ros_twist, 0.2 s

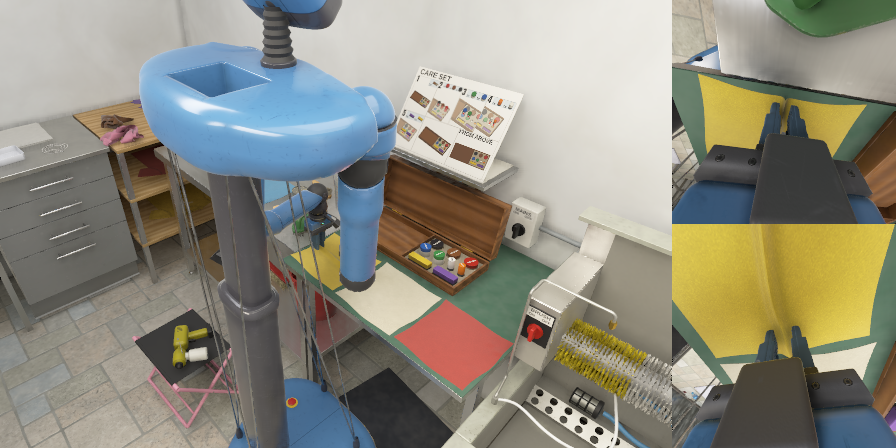R 331 63 873, 0 0 -100, 100 0 0, 23. L 336 260 873, 0 0 -100, 100 0 0, 14. Base. Camera -586 -886 1949, 55 62 -56, 75 -66 0

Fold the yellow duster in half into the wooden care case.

right_twist: {linear: {x: 0.002, y: -0.002, z: 0.000}, angular: {x: 0.00, y: 0.00, z: 0.00}}
right_gripper: {position: 0.013}
left_twist: {linear: {x: 0.002, y: 0.003, z: 0.000}, angular: {x: -0.03, y: 0.03, z: 0.00}}
left_gripper: {position: 0.007}
cmd_vel: {linear: {x: 0.000, y: 0.000}, angular: {z: 0.00}}
